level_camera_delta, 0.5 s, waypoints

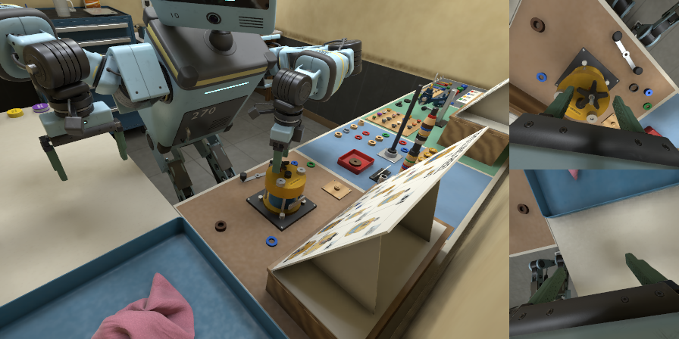R -319 367 475, 0 100 0, -75 0 -66, 110. L 99 434 616, 0 100 1, 35 0 94, 72. Base. Camera 577, 4 61 79, 100 -6 0

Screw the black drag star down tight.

R500500500 L498500501500463500466 B500500500
